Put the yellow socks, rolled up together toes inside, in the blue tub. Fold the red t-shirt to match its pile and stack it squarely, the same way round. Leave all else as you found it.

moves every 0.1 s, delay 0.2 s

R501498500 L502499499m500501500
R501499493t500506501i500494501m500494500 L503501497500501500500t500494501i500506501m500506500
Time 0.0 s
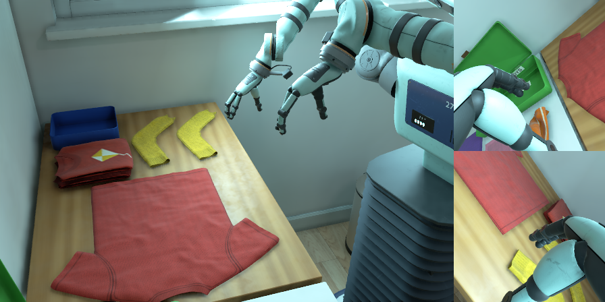C532 R517652543500600500412500453081t513490603i518589604m503590605e583565592 L539602435500600500588500547081t513510603i518411604m503410605e613563393

R502499483500499500500t500511501i500489501m500488500 L504505493500502500500t500489501i500511501m500512500
R502499476500498500500t500511501i500488501m500488500 L505508488500502500500t500489501i500512501m500512500
R501499471t500512500i500489500m500488500 L505510486500503500500t500488500i500511500m500512500
R501500467500498500500t500511500i500489500m500488500 L506511485500504500500t500489500i500511500m500512500
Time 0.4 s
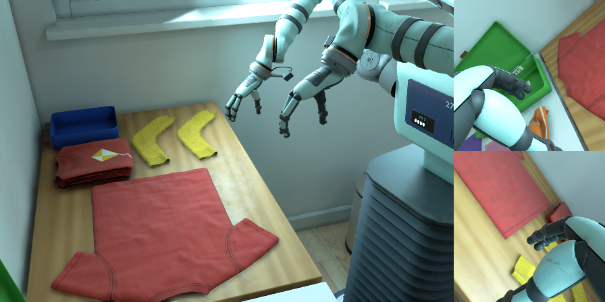C532 R517653537500600500413500451068t513499605i518579606m503580605e580568593 L540604433500600500589500545067t513501605i518421606m503421605e614565389

R502500465500498501500t500512500i500489500m500488500 L507512484500504500500t500488500i500511500m500512500
R502500463500498501500t500502500i500497500m500495500 L507513483500504500500t500498500i500500499m500501500
R501500461499498500500t501512499i500494499m500497499 L507514482500504500500t500487499i500507499m500503499
R501500458499497500500t500501500i500497500m500497500 L507515481500504500500t500499500i500503500m500503500
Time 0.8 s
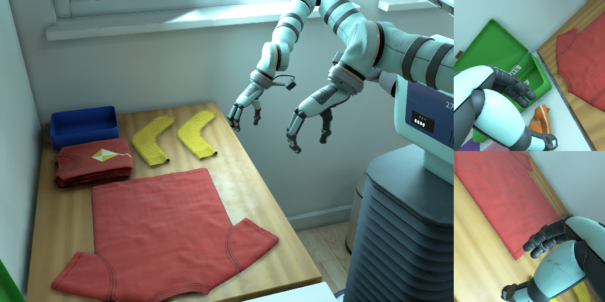C532 R517653523500600501414500449045t513510605i518567606m503568605e572577595 L542609427500600500591500540045t513490605i518432606m504433605e617568384

R501500456500497501500t500504500i500496500m500496500e458562483 L508516480500504500500t500496500i500505500m500505500
R502500455500497501500t500507499i500494500m500497500e461553472 L508516479500505500500t501491498i500507499m500504499
R502500453500497501500t501523494i500485496m500493498e463544462 L509517478500505500500t502476494i500515497m500508498
R502501451500497500500t500504500i500496500m500498500 L509517478501505500500t500495499i500503500m500502500
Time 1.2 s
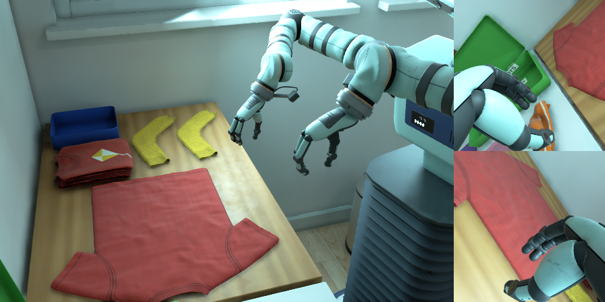C532 R517654505500600500416500446037t513514605i518564605m503564605e555603592 L545617418500600500594500534037t513486605i518436605m504435605e622575376

R502501450500497500500t500494501i500504501m500500501 L509518478501505500500t499508501i500495501m500499501
R501500450500497501500 L509518477500505500500i500491502
R502501450500497501500 L509519477500505500500
R502501451500497500500i500502500m500501500 L508518478500506500500t500504501m500499500
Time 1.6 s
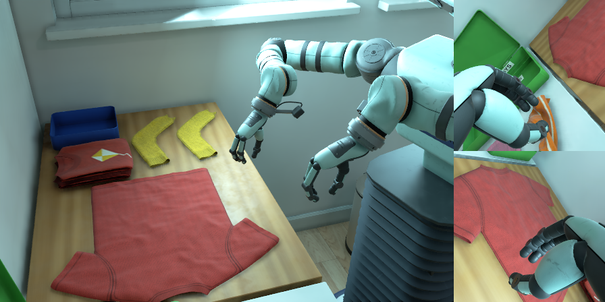C532 R517655480500600500419500442030t513519604i518561606m503562605e538621568 L549626407500600500597500526030t513481604i518439605m504438605e631584367

R502500451499497500500 L509518478500506500500
R501501450499497501500 L509518477500505500500
R501501451499497501500 L508518478500505500500
R501501452499497500500 L508518479500505500500
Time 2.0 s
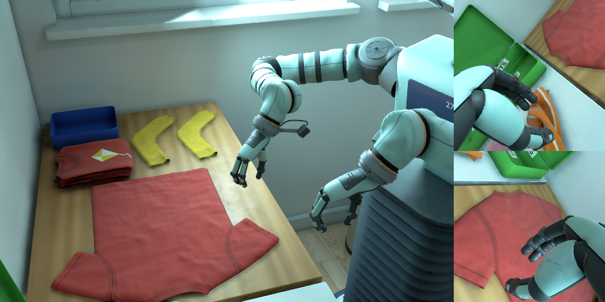C532 R518656461500600500421501439034t513516604i518562606m503563605e533625551 L552634398500600500598500518036t513485604i518437605m504437605e637589363

R501501453499497500500 L508517479500505500500
R500500455499497501500 L508517480500505500500
R500500456499497501500 L507517481500505500500
R500501458499498500500 L507516481499505500500
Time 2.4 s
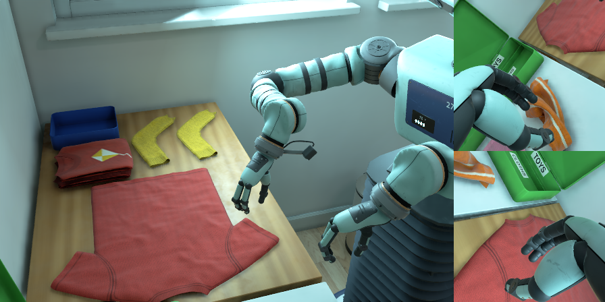C532 R518657439500600501424501435034t513516604i518563606m503563605e532627530 L555643389500600500599500510036t513485605i518437605m503437605e645594360

R500501460499498500500 L507514482499504500500
R500501462499497500500 L506513484500504500500
R500501465 L506513485500504500500
R499500468498498501500 L506512485500503500500
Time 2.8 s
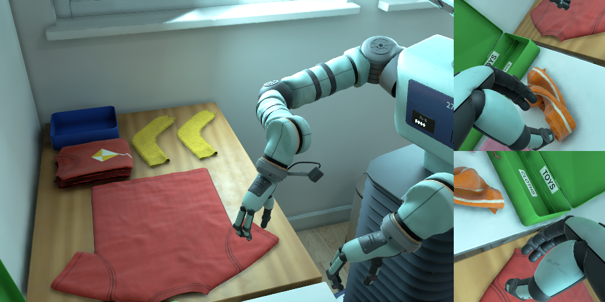C532 R518657420500600501427501432034t513516604i518563606m503563605e535626511 L558650380500600500600500503036t513485605i518437605m503437605e651598358

R499500470 L505511487500503500500
R499500473499499500500 L505510489500503500500
R499500477499498500500 L505508490500503500500
R499499485 L503505493
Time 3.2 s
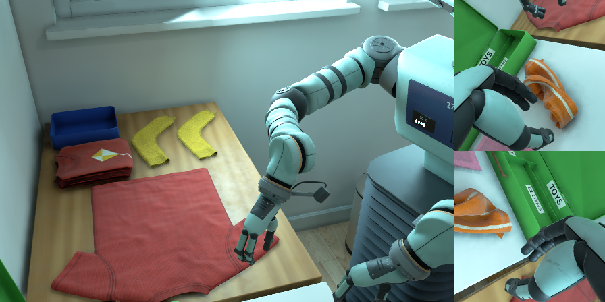C532 R519658403500600501429501430034t513516604i518563606m503563605e544623493 L560657372500600500600500497036t513485605i518437605m503437605e655601357

hold
hold
R499499503
hold
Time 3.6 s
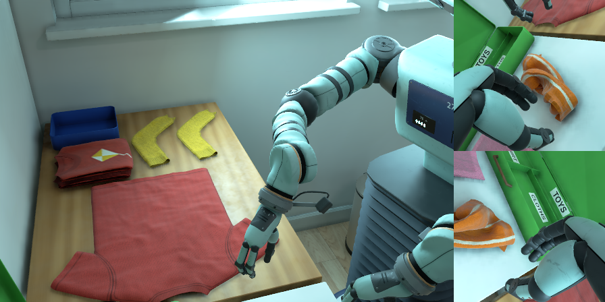C532 R518659399500600500430500429034t513516604i518563606m503563605e547622489 L561659370500600500600500496036t513485605i518437606m503437605e656602357

hold
hold
R501498502
R501497503 L501497503
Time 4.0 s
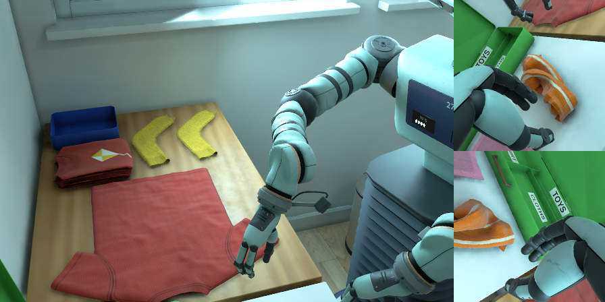C532 R518659399500600500430500429034t513516604i518563606m503563605e547622489 L561659370500600500600500496036t513485605i518437605m503437605e656602357

R501496503 L501496503
hold
hold
hold
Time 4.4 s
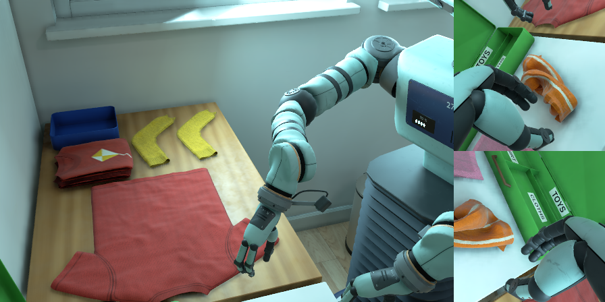C532 R518658399500600500430500429034t513516604i518563606m503563605e546622489 L561658371500600500600500496036t513485605i518437605m503437605e656602357

B501500498
B503498492
B506496483
B510494473
B514491464
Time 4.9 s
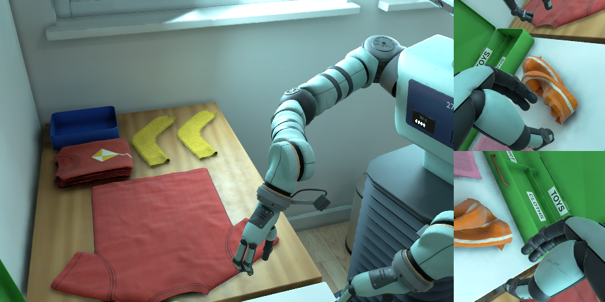C532 R516658401499600500429500430034t513516604i518563606m503563605e545622492 L558658372500600500600500494036t513485605i518437605m503437605e650602357

B518489455
B520487447
B523486440
B525484434
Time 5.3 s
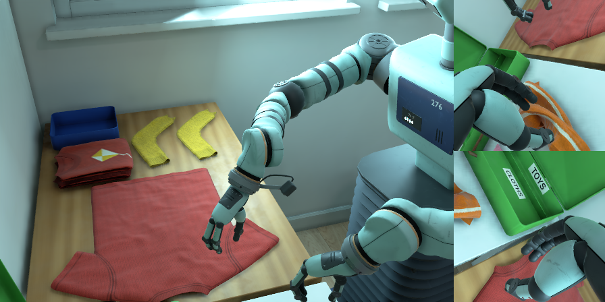C532 R497658419500600500421500439034t513516604i518563606m503563605e537622508 L536658385500600500598500482036t513485605i518437605m503437605e623602360

B526482429
B528481425
B529481422
B529480421
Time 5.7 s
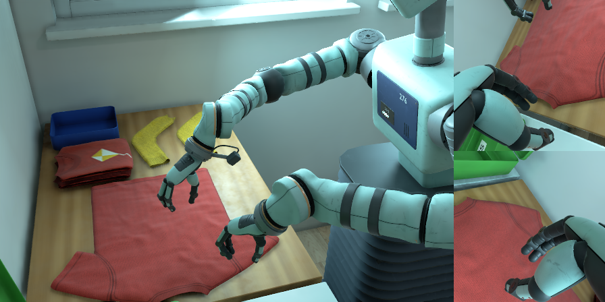C532 R475658449500600500411500454034t513516604i518563606m503563605e530622527 L507658409500600500594500465036t513485605i518437605m503437605e593602367

B529480421
B529481422
B529481424
B528482427
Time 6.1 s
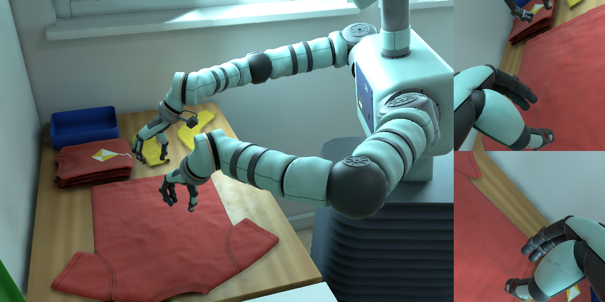C532 R454658496500600500403500477034t513516604i518563606m503563605e526622558 L475658449500600500582500443036t513485605i518437605m503437605e548602387

B526483431
B523484436
B521486443
B519488450
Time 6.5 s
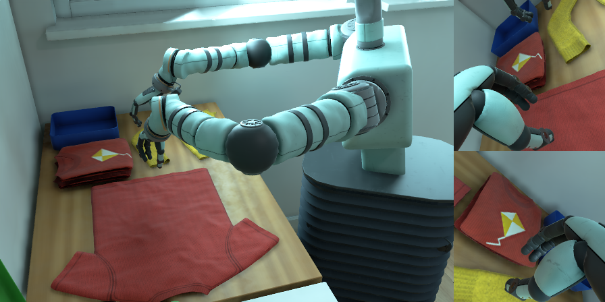C532 R445658543500600500400500500034t513516604i518563606m503563605e529622587 L455658493500600500567500426036t513485605i518437605m503437605e512602416

B516490458
B512493468
B509495477
B505497486
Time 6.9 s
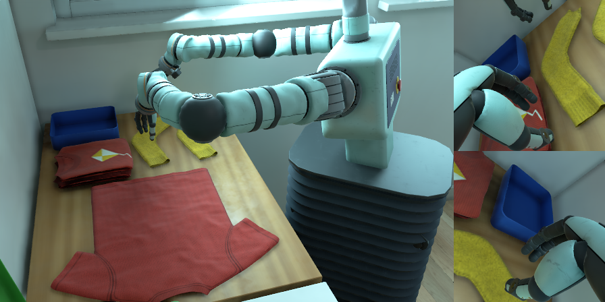C532 R445658576500600500401500515034t513516604i518563606m503563605e535622606 L447658525500600500555500417036t513485605i518437605m503437605e492601440

hold
hold
hold
hold
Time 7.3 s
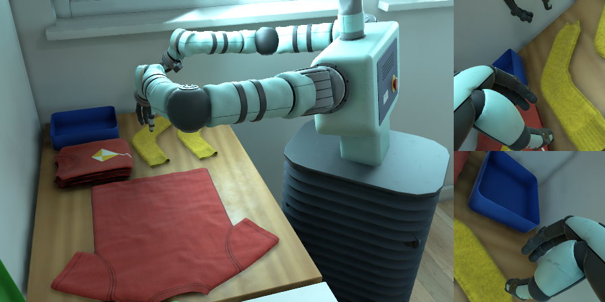C532 R446658586500600500402500520034t513516604i518563606m503563605e537622612 L446658535500600500551500414036t513485605i518437605m503437605e486601447

hold
hold
hold
hold
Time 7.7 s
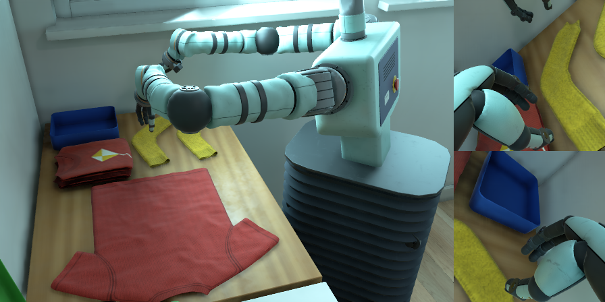C532 R446658586500600500402500520034t513516604i518563606m503563605e537622612 L446658534500600500551500414036t513485605i518437605m503437605e486602448

R502513504500502500500 L503514503500501500500
R501529509500504500500 L503529506
R501534511500505500500 L502533507500501500500
R501530510500504500500 L502529507500501501500
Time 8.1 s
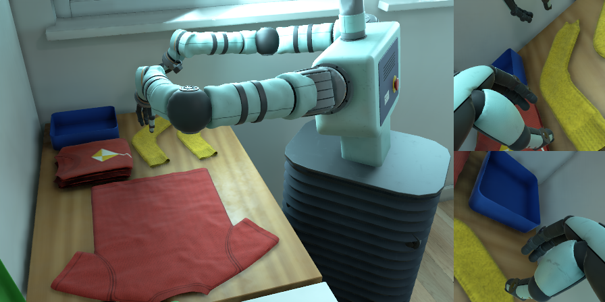C532 R446660586500600500402500521034t513516604i518563606m503563605e538623611 L446661535500600500550500414036t513485605i518437605m503437605e486603448

R502526508500503500500 L503526506500502501500
R503522506500503501500 L503523504
R502518504 L503518502
R502515503500501500500 L503514502
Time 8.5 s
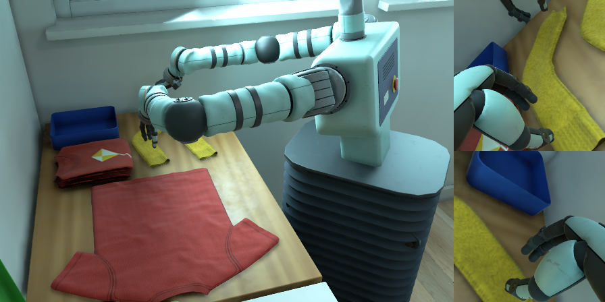C532 R446675590501600500404500527034t513516604i518563606m503563605e539629610 L447675538500600500549500413036t513485605i518437606m503437605e484610451

R502512502500501500500 L501511501
R502508501 L501509501
R502506500 L502507501
R502505499 L502506500
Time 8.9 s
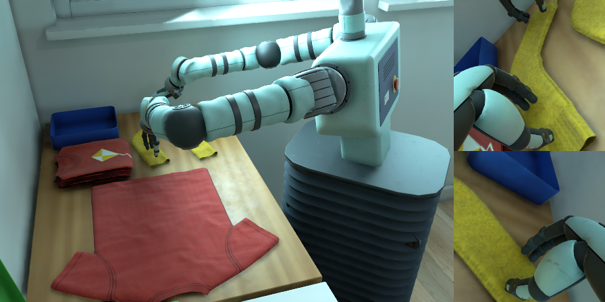C532 R446683592500600500404500529034t513516604i518563606m503563605e539633608 L447683539500600500548500412036t513485605i518437606m503437605e483615453

R502504500 L501504500
R502502501 L501501500
hold
hold
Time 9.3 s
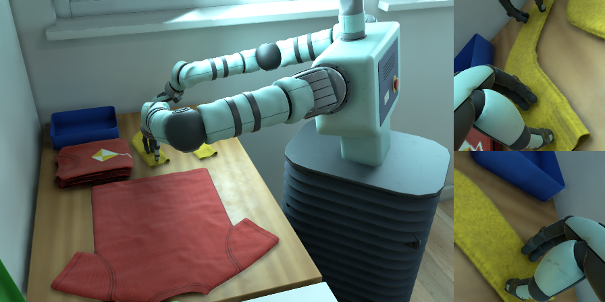C532 R446686592500600500404500529034t513516604i518563606m503563605e539634607 L447686539500600500548500412036t513485605i518437606m503437605e483617454

hold
hold
hold
R503498500
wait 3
